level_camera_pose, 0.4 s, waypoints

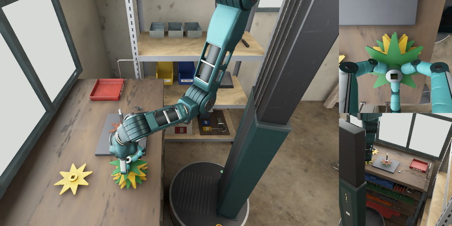R -154 625 404, 0 100 0, 87 0 -50, 28, tips 0 -25 136, 19 11 136, -18 10 136. Base. Camera 1518, 0 67 74, 100 0 0
R462656351500600500587500450028t500500500i500500500m500500500 B500500500

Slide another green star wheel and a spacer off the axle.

R462661351500600500587500450013t500514492i481490486m519489485
